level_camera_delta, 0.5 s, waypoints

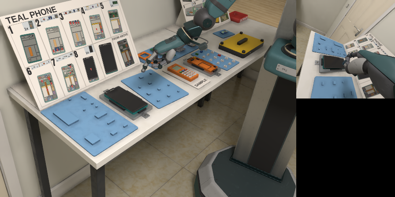R 81 569 984, -12 99 -1, -99 -12 -11, 0, tips 33 78 94, 29 110 121, 5 40 64. Base. Camera 1507, 4 58 81, 100 -7 0

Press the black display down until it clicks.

done
